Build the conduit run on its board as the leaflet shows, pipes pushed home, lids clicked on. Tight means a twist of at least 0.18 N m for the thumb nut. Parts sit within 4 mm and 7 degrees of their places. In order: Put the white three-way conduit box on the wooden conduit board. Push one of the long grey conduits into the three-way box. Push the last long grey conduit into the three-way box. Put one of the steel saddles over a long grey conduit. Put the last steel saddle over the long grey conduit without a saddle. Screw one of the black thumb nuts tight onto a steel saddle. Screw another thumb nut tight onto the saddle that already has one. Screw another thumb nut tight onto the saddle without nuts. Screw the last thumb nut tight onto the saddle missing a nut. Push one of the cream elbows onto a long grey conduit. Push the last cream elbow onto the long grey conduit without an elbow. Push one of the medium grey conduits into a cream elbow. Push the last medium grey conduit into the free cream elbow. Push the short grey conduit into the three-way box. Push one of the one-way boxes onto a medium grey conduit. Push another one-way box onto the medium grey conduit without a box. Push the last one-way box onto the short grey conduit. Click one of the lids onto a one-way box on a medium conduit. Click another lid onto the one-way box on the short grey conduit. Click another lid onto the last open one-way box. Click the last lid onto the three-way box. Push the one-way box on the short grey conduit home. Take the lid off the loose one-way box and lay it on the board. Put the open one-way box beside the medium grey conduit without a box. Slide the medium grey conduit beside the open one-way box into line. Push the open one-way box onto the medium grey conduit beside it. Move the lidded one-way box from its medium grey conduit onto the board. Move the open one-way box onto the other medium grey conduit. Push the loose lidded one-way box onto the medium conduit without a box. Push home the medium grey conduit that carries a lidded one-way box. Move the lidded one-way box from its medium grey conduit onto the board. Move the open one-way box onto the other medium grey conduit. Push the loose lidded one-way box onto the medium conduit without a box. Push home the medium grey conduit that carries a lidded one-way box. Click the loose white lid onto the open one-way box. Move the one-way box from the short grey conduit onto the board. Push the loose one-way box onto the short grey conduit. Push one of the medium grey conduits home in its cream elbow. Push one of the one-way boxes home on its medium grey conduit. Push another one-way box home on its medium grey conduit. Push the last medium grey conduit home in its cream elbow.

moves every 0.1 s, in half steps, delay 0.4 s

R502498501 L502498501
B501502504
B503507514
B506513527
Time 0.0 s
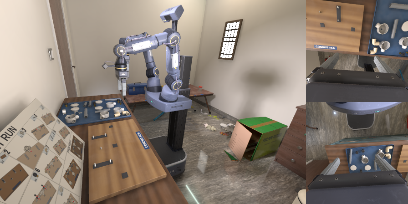C521 R444552547500600500541500409110e479480617 L457566447500600500459500591110e527487475

B509520539
B511526551
R503500499 B513532561
B514534567
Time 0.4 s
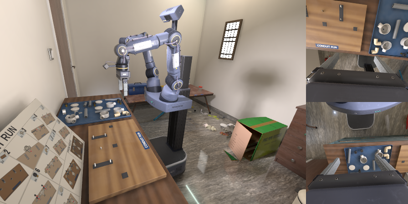C521 R445552541500600500545500411110e476480611 L462565441500600500455500589110e531487472

B514537573
B514538575
B515537572
B515536570
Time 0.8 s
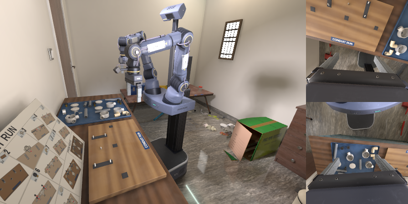C521 R453552506500600500562500422110e470480586 L490566412500600500438500578110e548487458

B513533565
B511530559
B510524548
B508518535
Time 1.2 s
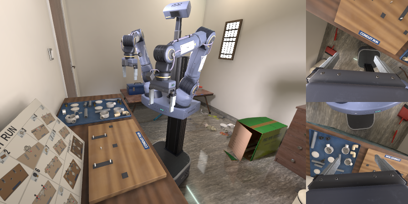C521 R467552476500600500576500435110e469480553 L521566391500600500424500565110e573487446

B505511523
B503505511
B505503511
B512506524
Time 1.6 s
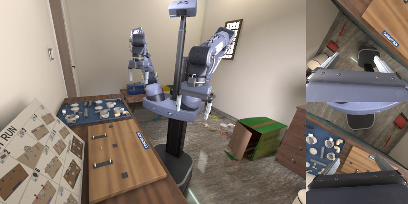C521 R483552454500600500585500448110e472480532 L550566378500600500415500552110e591487442

B521510541
B528514554
B531517563
B531517564
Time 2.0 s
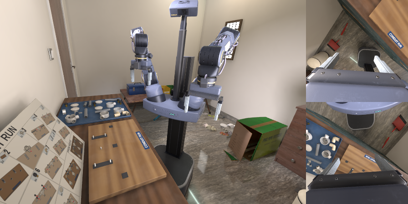C521 R486552449500600500587500451110e472480524 L555565376500600500413500549110e596487440

B530516561
B525513551
B518509537
B509505520
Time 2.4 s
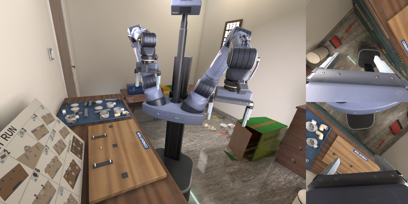C521 R502552420500600500595500470110e473480496 L585566363500600500405500530110e609487435

hold
hold
hold
hold
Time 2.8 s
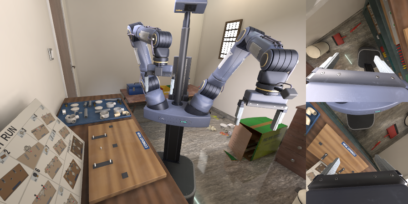C521 R511552409500600500598500479110e475480478 L599566359500600500402500521110e618487434

hold
hold
hold
R472506510500502500500
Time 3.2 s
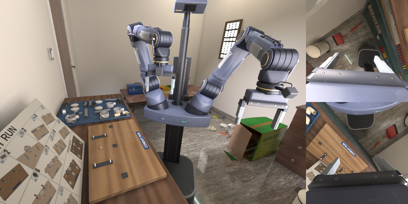C521 R511552409500600500598500479110e476480478 L599566360500600500402500521110e618487433

R440516518500506500500
R415522527500508500500
R401526531500510500497
R394528531500510500500
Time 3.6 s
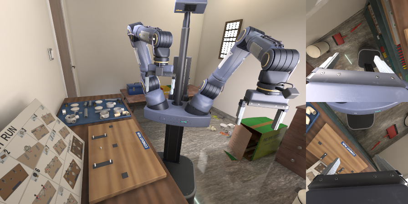C521 R509552410500600500598500478110e475480479 L599566360500600500402500521110e618487433

R397528531500510500500
R397528531499510502500
R397528531499510502500
R397526531500512500500
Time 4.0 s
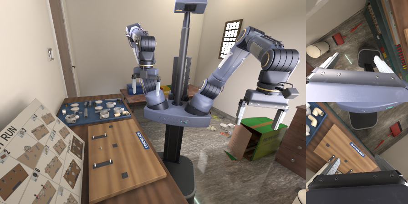C521 R488558416500600500596500471110e471481490 L599566360500600500402500521110e618487433

R396528532500512500500
R399528532499510502500
R397528531501510503500
R398526529501510503500
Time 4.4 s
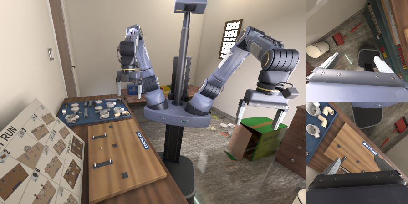C521 R463565423501600500593499463107e470481497 L598566360500600500402500521110e618487433

R397526531500510500500
R399526532500510500500
R397528531499510502500
R397528531499510502500
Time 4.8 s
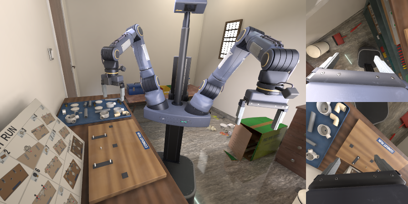C521 R441572430500600500590500456107e470481496 L598566360500600500402500521110e618487433

R398528529499510502500
R398528529499510502500
R397528531499510502500
R399526532500510500500
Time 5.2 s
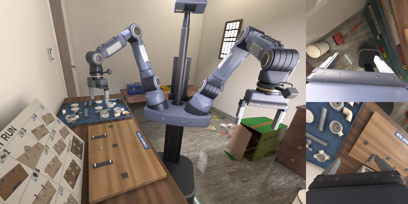C521 R418578437501600500586499449107e467482488 L598566360500600500402500521110e618487433

R400526530502510501500
R398528529501512503500
R397528531499512502500
R404530530499510502500
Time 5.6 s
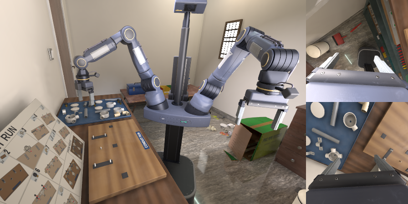C521 R396584444501600500582499443107e458488477 L598566360500600500402500521110e618487433

R416534525499508502500
R444548515499506502500
R472560510
R493550505
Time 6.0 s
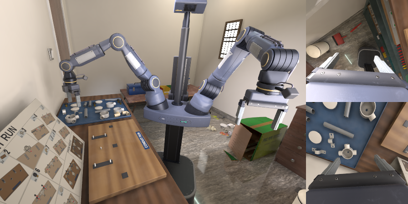C521 R377590450500600500578500437107e445499470 L598565360500600500402500521110e618487433

R501530503
R503514499
R503506499
R502502501
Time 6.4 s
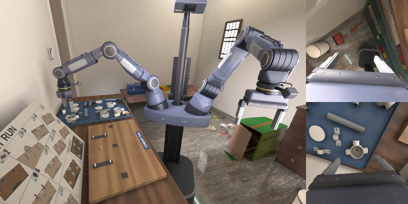C521 R368602452500600500576500435107e437508467 L598565360500600500402500521110e618487433

hold
hold
hold
hold
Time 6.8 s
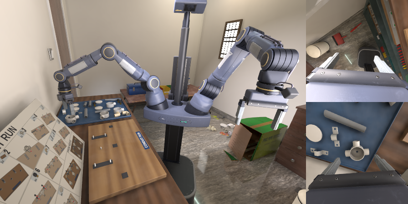C521 R368604452500600500576500435107e436509467 L598565360500600500402500521110e618487433

R504496502
hold
R504496502
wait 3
R501524503
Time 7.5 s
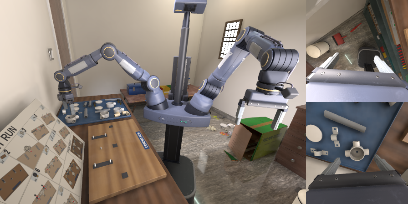C521 R369604452500600500576500435107e437508467 L598565360500600500402500521110e618487433

R503548504
R504558502
R502550501
R502538501
R502520501
R502508501
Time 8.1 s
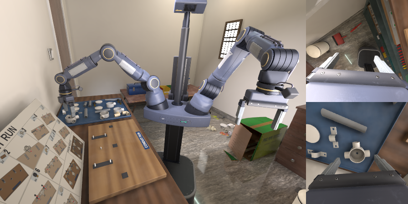C521 R369612452500600500576500435107e434512466 L598565360500600500402500521110e618487433

R503502504
hold
R502498501
R502498501500500500460
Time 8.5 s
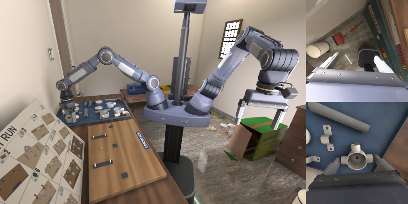C521 R369618452500600500576500435107e432515465 L598565360500600500402500521110e618487433

R502498501500500500460
R502498501500500500460
hold
R502496501500500500460
R501496503500500500490
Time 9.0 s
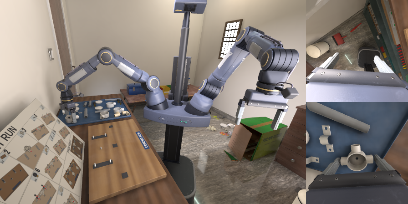C521 R369618453500600500576500435106e432515465 L598565360500600500402500521110e618487433

R501498503500500500490
R502498501500500500490
hold
hold
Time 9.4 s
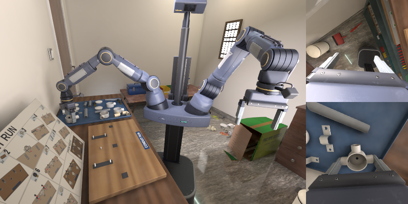C521 R369618452500600500576500435094e432515465 L598565360500600500402500521110e618487433

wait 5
R501468503
R504438502
R506416497500502500500
R516416488
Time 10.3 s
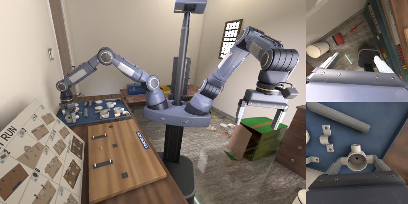C521 R369618452500600500576500435094e432515465 L598565360500600500402500521110e618487433

R536436472500506500500
R558464452500510500500
R573482437500512500500
R581492430500512500500
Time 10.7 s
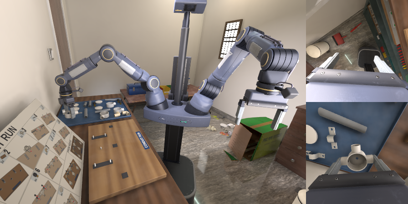C521 R370603451500600500576500434094e437508467 L598565360500600500402500521110e618487433

R581496430500512500500
R581496430500514500500
R581494430500514500500e542482473
R585494428498512499500
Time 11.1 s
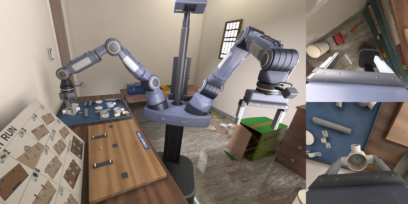C521 R382598440500600500570500429094e447500464 L598566360500600500402500521110e618487433

R582496428498512499500
R581496430500514500500
R581496430501514498500
R581494430500512500500
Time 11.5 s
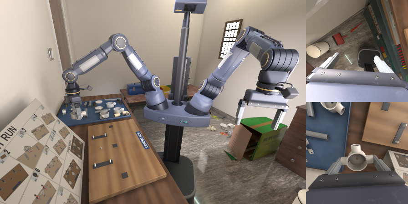C521 R401597422500600500562500422094e455495459 L598566360500600500402500521110e618487433

R582494428498512499500
R582496428498514499500
R578496431500514500500
R581496430500512500500
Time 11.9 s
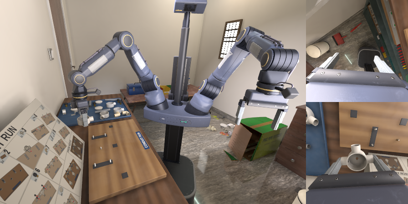C521 R418597406500600501554501416094e463494453 L598566360500600500402500521110e618487433

R572502439498512499500
R560514448498510499500
R538536468500506500500
R517550486
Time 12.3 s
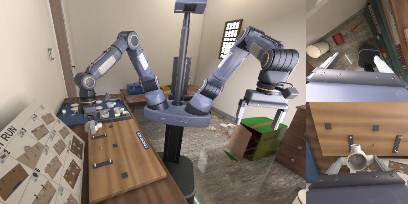C521 R434596392500600501546501411094e471495445 L598566360500600500402500521110e618487433

R504544497
R499526502
R500514504
R501506503
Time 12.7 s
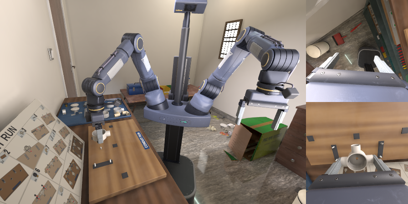C521 R445603381500600501541501409094e475499438 L599566360500600500402500521110e618487434

hold
hold
hold
hold
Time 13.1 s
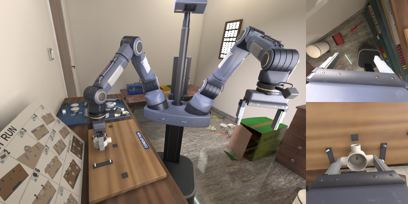C521 R445608382500600500541500409094e474501436 L598566360500600500402500521110e618487434

hold
hold
R499500502
R498500504
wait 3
R499500502
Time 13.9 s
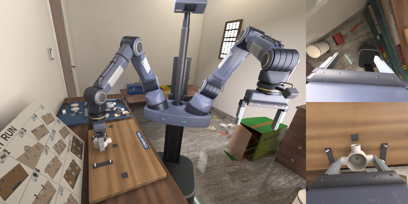C521 R444608382500600500541500409094e474501436 L598566360500600500402500521110e618487434

R496504503
hold
R498500504
hold
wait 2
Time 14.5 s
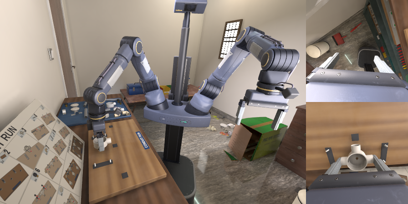C521 R444609382500600500541500409094e474501436 L598566360500600500402500521110e618487434

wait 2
R502506501
R502514501
R499518502
R499518502
R501516503
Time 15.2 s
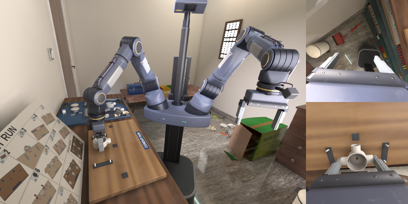C521 R444609382500600500541500409094e474502435 L599566360500600500402500521110e618487434

R502512501
R502506501
R499504502
hold
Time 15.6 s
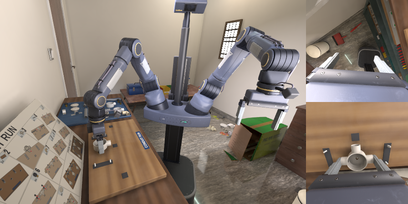C521 R444613382500600500541500409094e473504434 L598566360500600500402500521110e618487434

R501500503500502500500
hold
hold
R499500502500500500510
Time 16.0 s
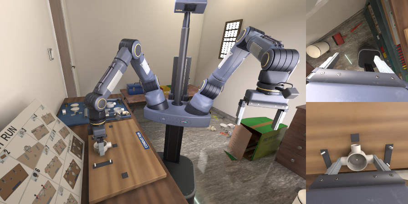C521 R444614382500600500541500409094e473504433 L599566360500600500402500521110e618487434

R499500502500500500509
hold
hold
hold
hold
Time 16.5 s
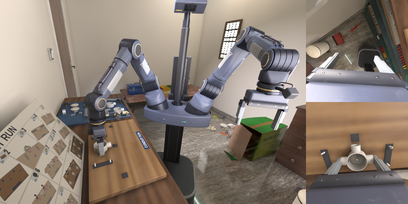C521 R444614382500600500540500408094e473504433 L599566360500600500402500521110e618487433

R501494503
R501468503
R499442506
R497436523
R492442548
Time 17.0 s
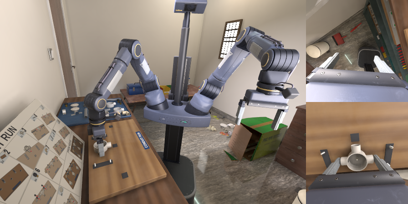C521 R444615382500600500540500408103e473504433 L598566360500600500402500521110e618487434

R489464576500502500500
R485484599500504500460
R482496609500504500460
R483496611500504500460
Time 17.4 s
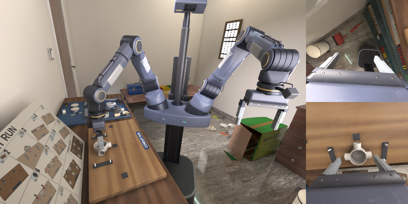C521 R443602387500600500540500408103e474496442 L599566360500600500402500521110e618487434

R482496613502504501460
R483496611503504499460
R483498611501504498461
R481498610500504500500
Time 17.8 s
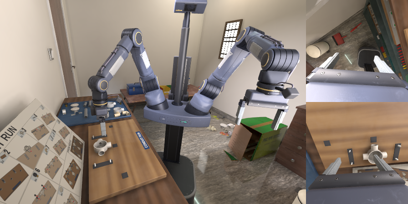C521 R440600406500600500538500407091e472488457 L598566360500600500402500521110e618487433

R482496613
R482496609500504500500
R482496609
R484496610502504501500
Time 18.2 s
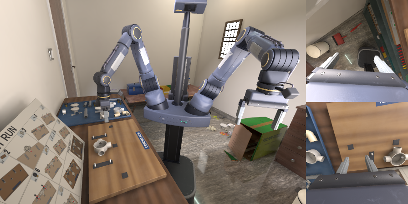C521 R436600433500600500534500406031e470483474 L598566360500600500402500521110e618487433

R483496607502504501500
R482496609
R481496610500504500500
R484498610e519506570
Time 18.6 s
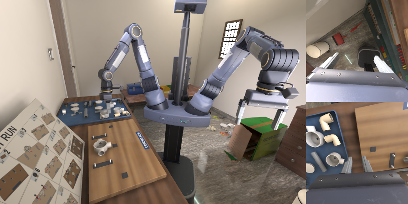C521 R433599454500600499533499405031e470481493 L598566360500600500402500521110e618487433

R484498610502504501500e520508563
R483496607502504501500e522508553
R480496612502504501500e522510548
R481496610503504499500e520512543
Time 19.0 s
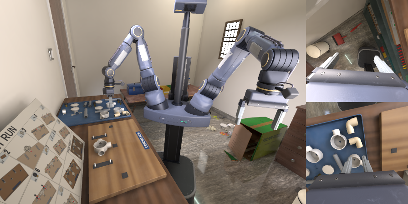C521 R430599481500600499530499404031e474482510 L598566360500600500402500521110e618487433

R481496610e517514544
R482496609500504500500e515516544
R483498607e512518545
R482498609502504501500e511522547
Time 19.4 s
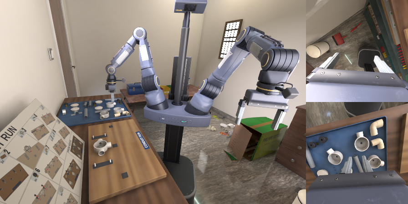C521 R426598504500600500527500404031e479484521 L598566360500600500402500521110e618487433

R481496610502504501500
R483496607
R484502601500504500500
R486512588
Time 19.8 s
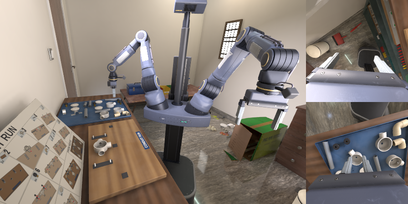C521 R423598528500600499524499403031e483489532 L598565360500600500402500521110e618487433

R490534556502502501500
R496550525
R498546508
R499530502
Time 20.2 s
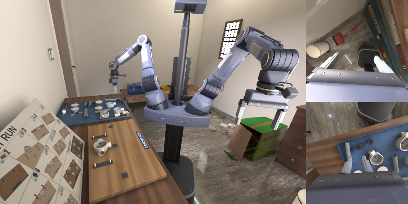C521 R420599550500600499522499402031e484496543 L598565360500600500402500521110e618487433

R500516500
R501506498
R501502498
hold
